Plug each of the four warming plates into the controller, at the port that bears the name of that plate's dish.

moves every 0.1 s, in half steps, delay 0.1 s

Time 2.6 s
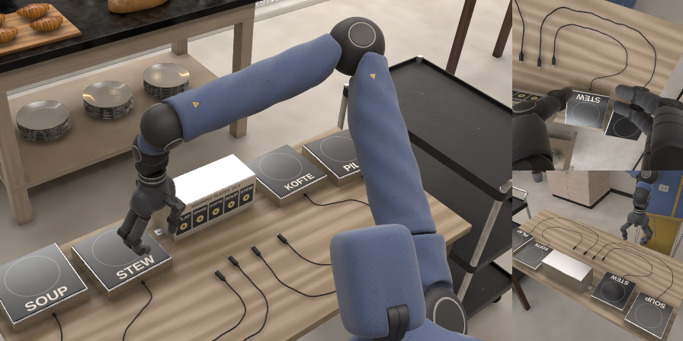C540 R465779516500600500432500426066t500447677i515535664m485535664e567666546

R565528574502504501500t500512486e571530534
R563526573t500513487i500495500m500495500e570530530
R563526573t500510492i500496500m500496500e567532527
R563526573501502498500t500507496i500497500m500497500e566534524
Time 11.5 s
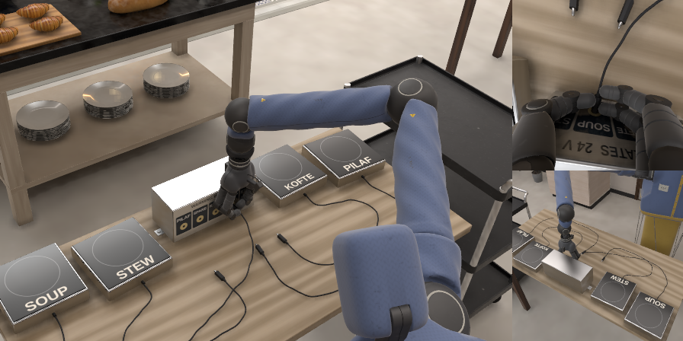C540 R511835600500600500430500428004t500486658i515512660m485512660e609714571

R501496496t500494500i500507499m500506499
R501496496t500490502i500510500m500510500
R505492491t500490502i500511501m500511500
R511486485t500494501i500506501m500506501
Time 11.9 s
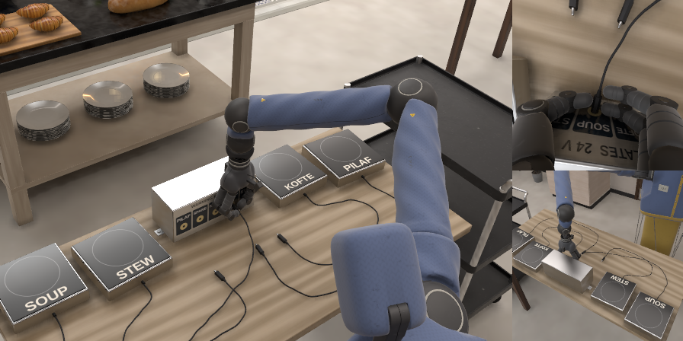C540 R511835599500600500430500428018t500479659i515519659m485519660e610714571

R514478481t500499499
R515472479
R520472468500504500500i500499500e525492495
R527480452500508500500e535496494
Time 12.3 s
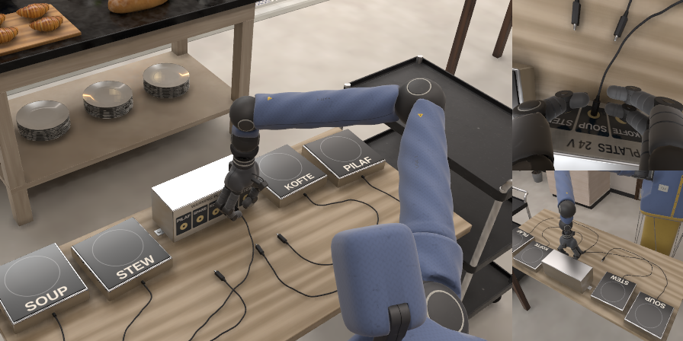C540 R514831596500600501430500428025t500476658i515523660m485523660e614713570

R536500436500512500500e541512496
R541520427498516499500e542524498
R539526434498516499500e536524498
R529522446498512499500
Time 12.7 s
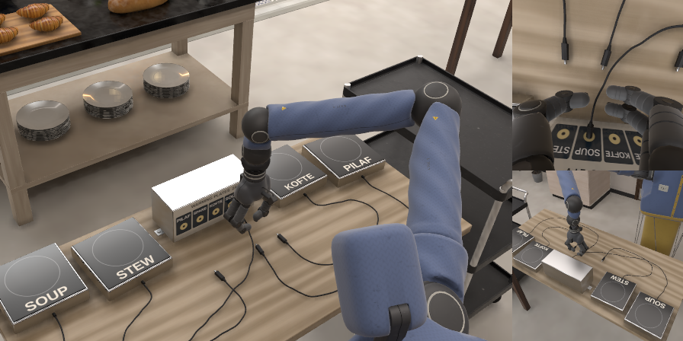C540 R522832582500600501423500436024t500476658i515522660m485523660e623715569

R520514462498508499500
R511506476
R506502487500502500500
hold
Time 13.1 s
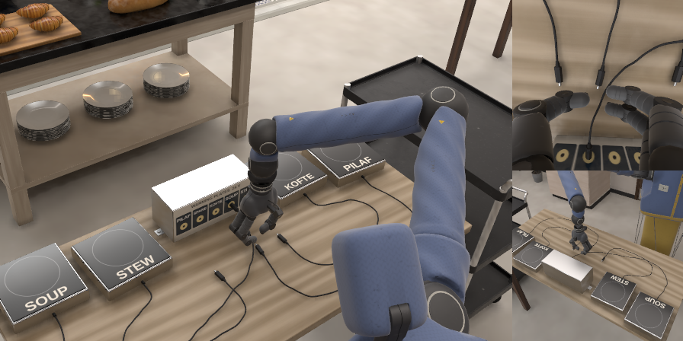C540 R526836575500600500420500440024t500476658i515522660m485523660e628718568

hold
hold
hold
R512500489
R525506478
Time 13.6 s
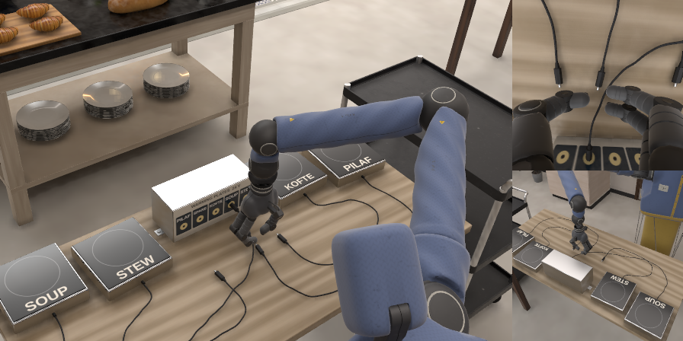C540 R526836575500600500420500440024t500476658i515522660m485523660e628718568

R531512472500502500500
R530518469
R513524477
R494528484e486504504
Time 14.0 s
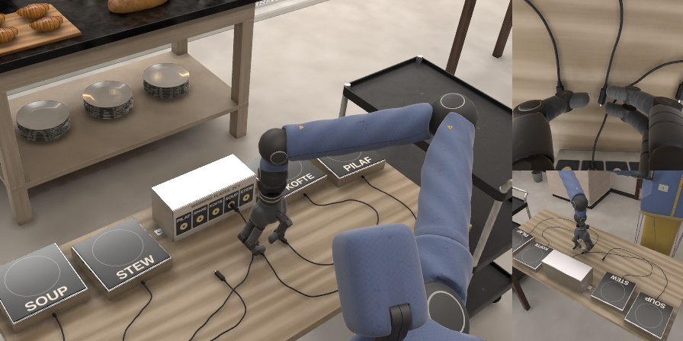C540 R532840569500600500419500441024t500476658i515522660m485523660e634721567

R488528490
R494522494
R499510496
hold
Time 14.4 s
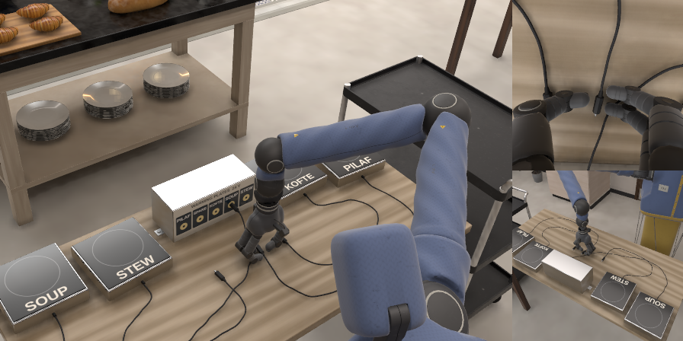C540 R530845568500600500419500441024t500476658i515522660m485522659e631722568

hold
Rt500504500i500496500m500497501
Ri500495500m500496500
Rt500504500i500495500
